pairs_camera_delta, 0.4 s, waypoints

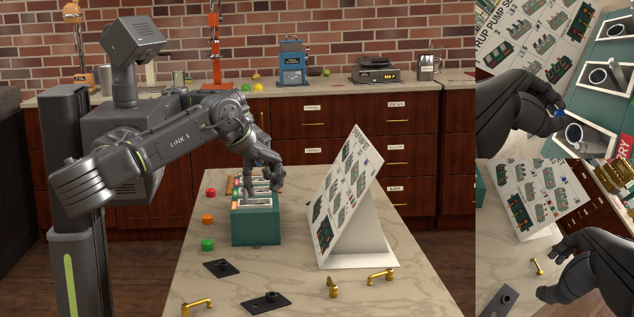R 52 63 1327, 5 97 25, 87 -17 47, 41, tips 13 12 105, 20 66 106, 5 66 105, -8 34 55, -18 32 50. L 62 12 1901, 5 96 26, -83 -11 55, 9, tips 13 -28 104, 21 -48 105, 5 -50 105, -8 -36 47, -18 -35 43. Base. Camera 1448, -5 -97 -25

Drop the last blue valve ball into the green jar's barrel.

R: position x=-1 y=+0 z=+0 rotation rx=+0.0 ry=-0.3 rz=+0.1 grip=+1 thumb thumb_x=+0 thumb_y=-1 thumb_z=+0 index index_x=+0 index_y=+0 index_z=+0 middle middle_x=+0 middle_y=+0 middle_z=+0 ring ring_x=+0 ring_y=+0 ring_z=+0 little little_x=+0 little_y=+0 little_z=-1 | L: position x=+0 y=+45 z=-78 rotation rx=+0.8 ry=+25.7 rz=+6.3 grip=-9 thumb thumb_x=+0 thumb_y=-9 thumb_z=-3 index index_x=-1 index_y=+3 index_z=-1 middle middle_x=+0 middle_y=+6 middle_z=-3 ring ring_x=+0 ring_y=+0 ring_z=+0 little little_x=+1 little_y=+1 little_z=+2 | base forward=+0 left=-1 turn_left=+0.0
